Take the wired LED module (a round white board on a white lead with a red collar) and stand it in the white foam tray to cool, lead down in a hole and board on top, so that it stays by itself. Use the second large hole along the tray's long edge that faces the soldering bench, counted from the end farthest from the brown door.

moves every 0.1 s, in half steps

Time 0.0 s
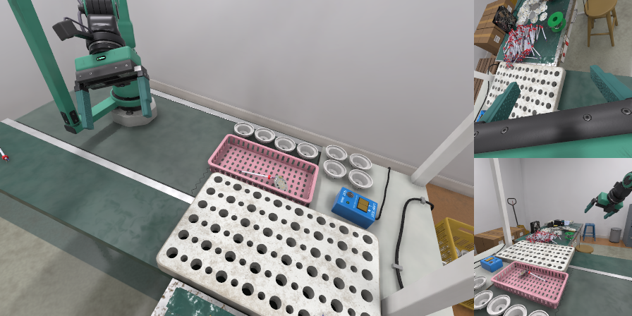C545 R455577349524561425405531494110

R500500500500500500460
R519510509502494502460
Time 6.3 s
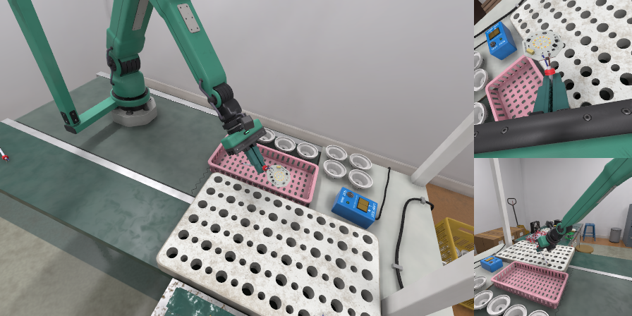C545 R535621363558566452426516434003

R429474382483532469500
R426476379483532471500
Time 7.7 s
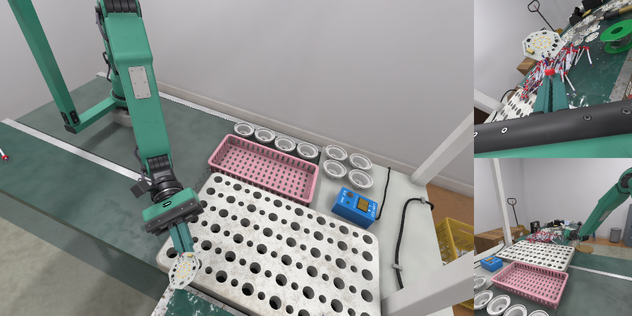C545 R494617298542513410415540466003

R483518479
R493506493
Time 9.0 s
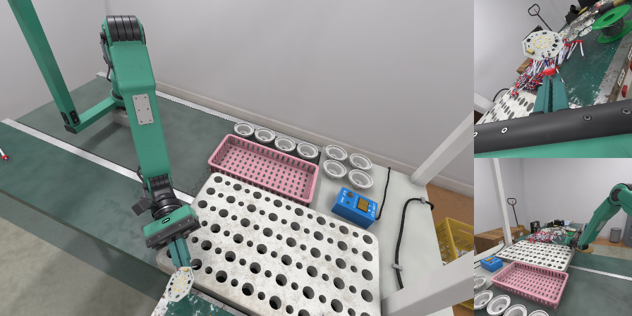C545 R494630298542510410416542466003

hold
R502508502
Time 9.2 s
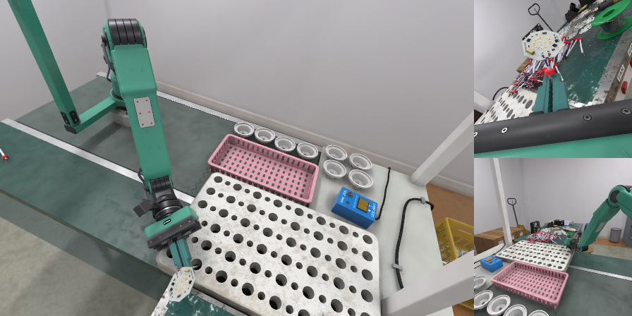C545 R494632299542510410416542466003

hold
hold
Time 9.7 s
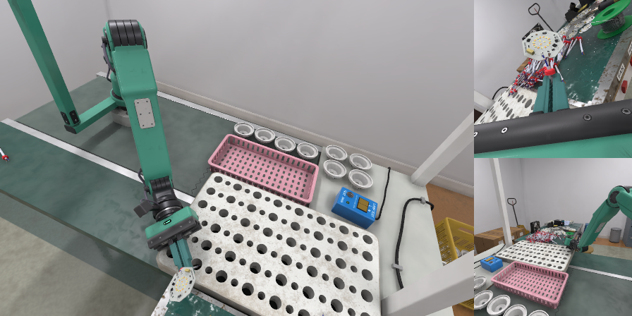C545 R494632299542510410416542466003

R500500500500500500540
R500500500500500500526
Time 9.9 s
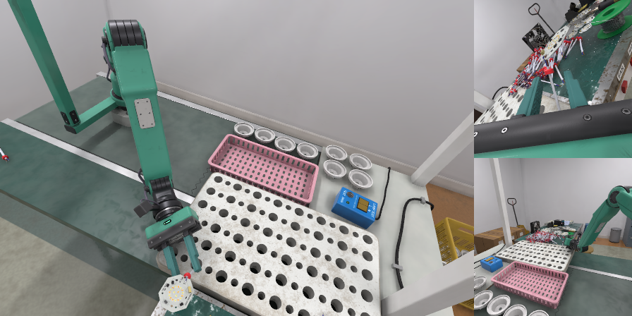C545 R494632299542510410416542466043

hold
hold
R497498506
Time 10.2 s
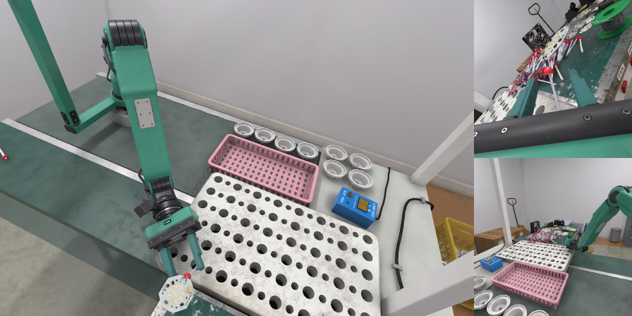C545 R494632299542510410416542466050

R487492528502500502500
R474482554508500503500
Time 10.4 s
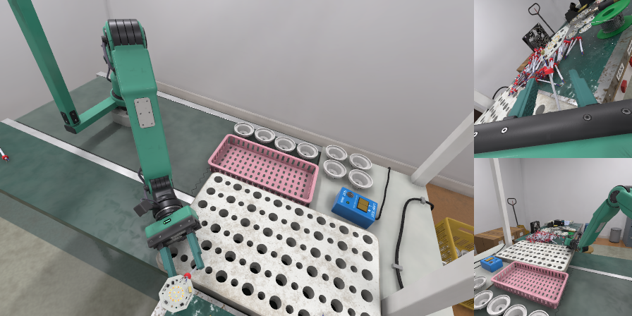C545 R494632300542510410416542466050

R467464573517500509500
R464448581528500513500
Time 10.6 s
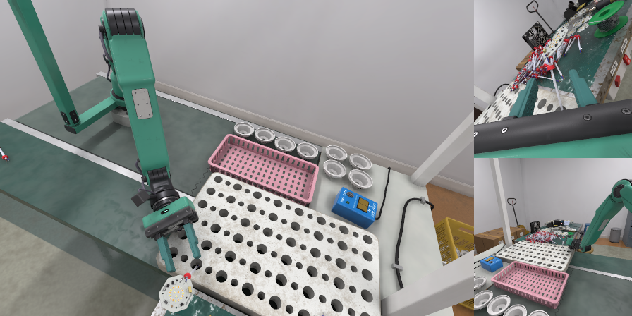C545 R491630306542514410415541467050

R467436573536500516500
R471432562541500519500
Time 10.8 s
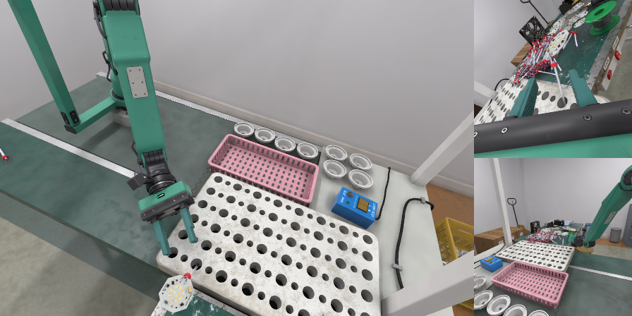C545 R488625312541524412413540471050

R475430550543500520500
R481434541541500519500
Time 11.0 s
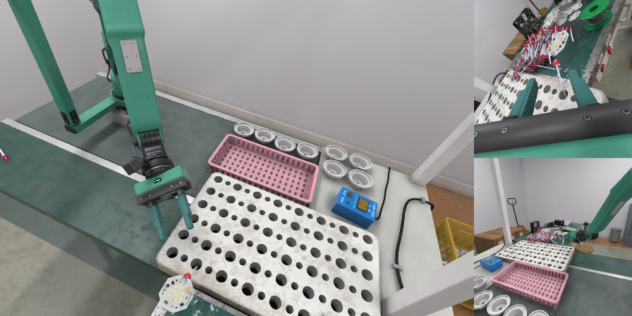C545 R486619317539536415411539475050

R487452528530500513500
R493474515
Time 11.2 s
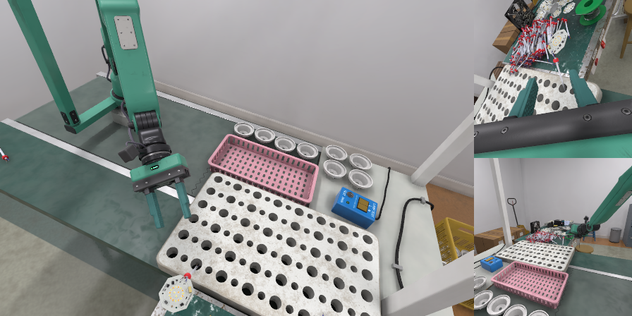C545 R485614319537547420409537479050

hold
hold
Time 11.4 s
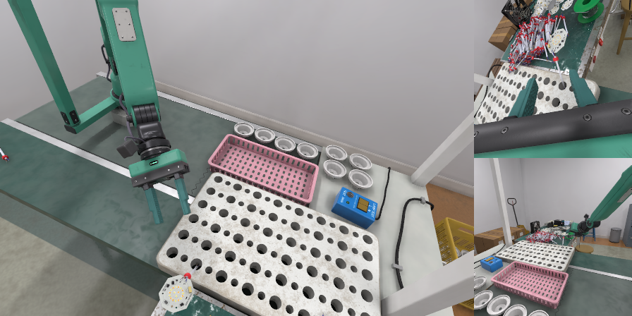C545 R484613320537549421409536480050

hold
hold
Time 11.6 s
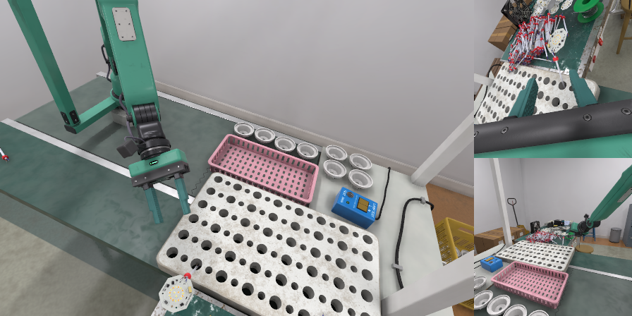C545 R484613320537549421409536480050

hold
hold
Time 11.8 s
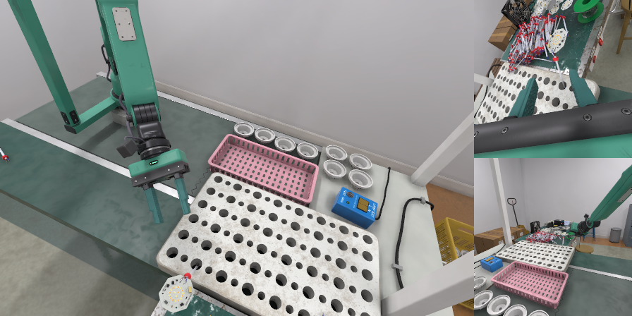C545 R484613320537549421409536480050

hold
hold
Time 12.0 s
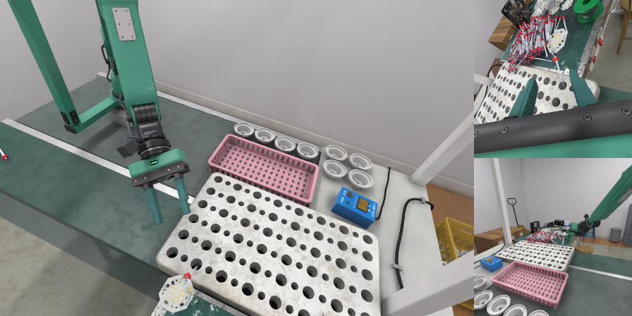C545 R484613320537549421409536480050

hold
hold
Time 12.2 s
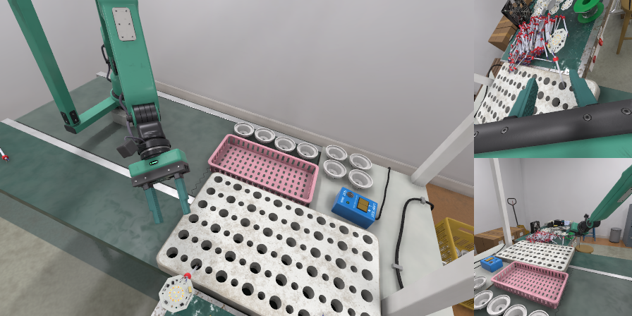C545 R484613320537549421409536480050

done
